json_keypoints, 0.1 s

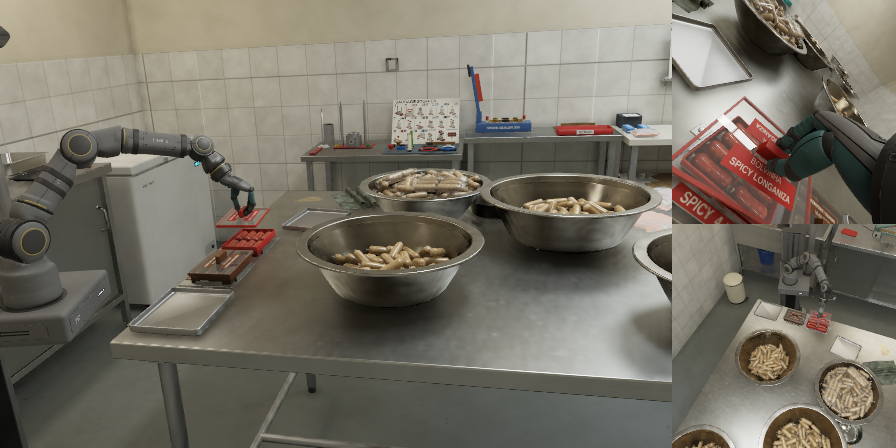R 560 274 972, 0 0 -100, 97 -24 0, 7, tips 13 24 105, 19 43 106, 4 45 105. Base. Camera 815 -1339 1433, 0 95 -30, 100 -2 -6
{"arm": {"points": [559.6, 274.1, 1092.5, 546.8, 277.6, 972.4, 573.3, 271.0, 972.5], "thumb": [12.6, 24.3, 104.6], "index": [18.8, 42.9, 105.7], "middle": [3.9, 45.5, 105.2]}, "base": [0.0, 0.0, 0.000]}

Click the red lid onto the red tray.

{"arm": {"points": [560.7, 274.6, 1063.1, 551.6, 277.4, 943.0, 571.0, 272.6, 943.1], "thumb": [16.6, 41.3, 99.5], "index": [17.0, 31.8, 100.9], "middle": [3.9, 41.4, 103.2]}}
